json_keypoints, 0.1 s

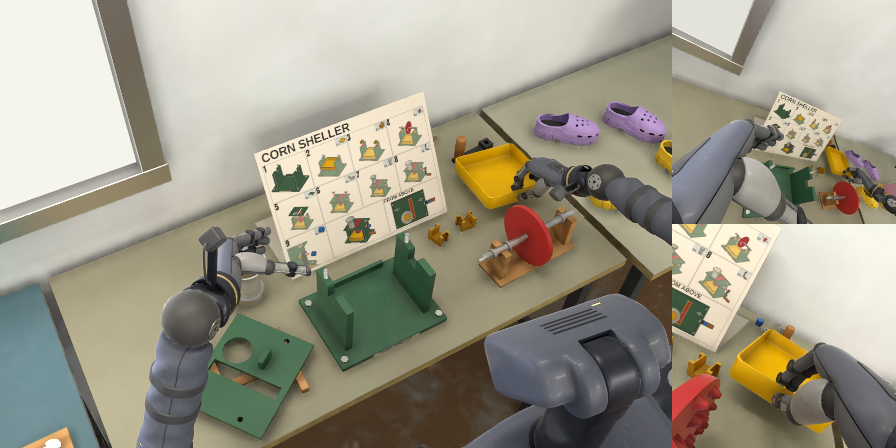R 708 -381 872, 24 25 -94, 95 14 28, 0, tips 17 42 124, 23 55 126, 6 52 125, -10 41 57, -22 41 52. L 465 227 1201, 16 -91 -38, -93 -27 26, 96, tips 15 12 123, 21 -106 124, 4 -106 125, -13 -107 122, -28 -104 102. Base. Camera -210 384 2071, 61 -22 -76, -33 -94 1
{"right": {"points": [679.5, -411.5, 984.9, 698.6, -382.4, 869.7, 717.6, -379.6, 875.2], "thumb": [16.6, 42.4, 123.6], "index": [23.4, 55.3, 125.5], "middle": [6.2, 52.5, 125.5], "ring": [-9.7, 41.4, 56.9], "little": [-21.8, 40.9, 51.8]}, "left": {"points": [446.5, 336.2, 1246.0, 411.6, 211.2, 1215.9, 519.2, 242.2, 1185.7], "thumb": [15.0, 12.0, 123.1], "index": [21.1, -105.6, 124.2], "middle": [4.0, -106.2, 125.3], "ring": [-12.6, -106.9, 121.5], "little": [-28.2, -104.4, 102.2]}, "base": [0.0, 0.0, 0.000]}

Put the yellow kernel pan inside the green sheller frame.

{"right": {"points": [678.4, -409.6, 995.8, 698.2, -380.5, 880.6, 717.1, -377.7, 886.3], "thumb": [20.2, 80.8, 99.8], "index": [18.5, 32.3, 113.3], "middle": [4.2, 31.3, 111.7], "ring": [-10.7, 42.4, 56.0], "little": [-21.6, 41.4, 51.3]}, "left": {"points": [446.1, 336.4, 1246.3, 411.3, 211.3, 1216.2, 518.9, 242.4, 1186.0]}}
